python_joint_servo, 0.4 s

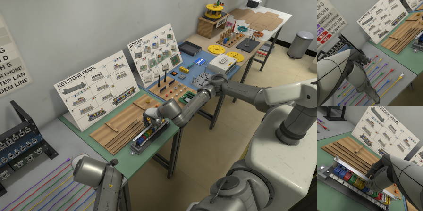R joints 60 34 -76 115 27 -88 92, 609 -15 77, 2 1 -100, 100 1 2, 7, tips 17 39 134, 26 62 136, 7 62 135, -11 46 60. L joints 49 97 -62 130 59 -44 51, 562 397 191, -1 0 -100, -98 21 0, 104, tips 9 10 133, 25 -112 135, 6 -113 135, -11 -113 131. Torso joints 765. Base. Camera 122 562 995, 43 -57 -71, -77 -64 5
right.servo_j([1.047, 0.596, -1.323, 2.001, 0.467, -1.537, 1.604])
right.gripper.move(0.007)
right.move_thumb(0.017, 0.039, 0.134)
right.move_index(0.026, 0.062, 0.136)
right.move_middle(0.007, 0.062, 0.135)
right.move_ring(-0.011, 0.046, 0.060)
left.servo_j([0.858, 1.689, -1.084, 2.261, 1.037, -0.771, 0.885])
left.gripper.move(0.104)
left.move_thumb(0.009, 0.010, 0.133)
left.move_index(0.025, -0.112, 0.135)
left.move_middle(0.006, -0.113, 0.135)
left.move_ring(-0.011, -0.113, 0.131)
torso.move(0.765)
base.move(0.000, 0.000, 0.000)

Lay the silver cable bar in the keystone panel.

right.servo_j([1.046, 0.595, -1.325, 2.000, 0.464, -1.537, 1.605])
right.gripper.move(0.010)
right.move_thumb(0.017, 0.038, 0.134)
right.move_index(0.026, 0.064, 0.136)
right.move_middle(0.007, 0.063, 0.135)
right.move_ring(-0.011, 0.046, 0.061)
